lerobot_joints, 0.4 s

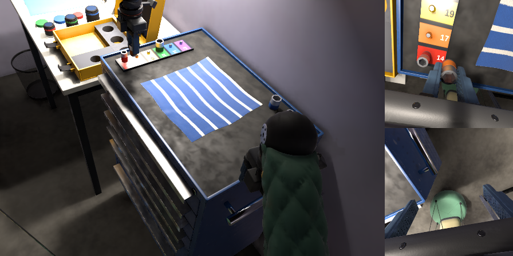R joints 84 45 -73 112 -90 103 -114, 719 -173 1099, 0 0 -100, 0 -100 0, 110. L joints 102 81 -99 120 -87 91 -127, 609 481 1055, 0 0 -100, 22 -97 0, 24. Torso joints 681. Base. Camera 425 -411 1688, 30 59 -75, 93 -35 9
{"right_j1.pos": 83.6, "right_j2.pos": 45.2, "right_j3.pos": -72.8, "right_j4.pos": 111.5, "right_j5.pos": -89.9, "right_j6.pos": 103.3, "right_j7.pos": -114.4, "right_grip.pos": 100, "left_j1.pos": 102.3, "left_j2.pos": 80.6, "left_j3.pos": -99.0, "left_j4.pos": 120.5, "left_j5.pos": -86.7, "left_j6.pos": 91.4, "left_j7.pos": -127.4, "left_grip.pos": 22, "t1.pos": 681.5, "forward.pos": 0.0, "left.pos": 0.0, "turn_left.pos": 0.0}

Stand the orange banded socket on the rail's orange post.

{"right_j1.pos": 83.6, "right_j2.pos": 45.4, "right_j3.pos": -72.8, "right_j4.pos": 111.6, "right_j5.pos": -89.9, "right_j6.pos": 103.2, "right_j7.pos": -114.5, "right_grip.pos": 100, "left_j1.pos": 101.2, "left_j2.pos": 81.9, "left_j3.pos": -98.0, "left_j4.pos": 114.8, "left_j5.pos": -87.6, "left_j6.pos": 92.0, "left_j7.pos": -134.2, "left_grip.pos": 13, "t1.pos": 681.6, "forward.pos": 0.0, "left.pos": 0.0, "turn_left.pos": 0.0}
